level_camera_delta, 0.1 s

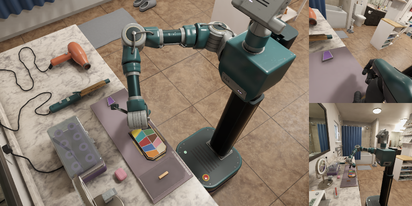R -83 998 608, -29 95 11, 36 0 93, 29, tips 16 16 107, 16 77 108, 6 44 74, -10 41 63, -21 39 58. Base. Camera 1047, 1 82 57, 100 -1 0

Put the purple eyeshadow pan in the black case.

R470500528501470499499t500500500i500500500m500500500r500500502l500500501 B500500500
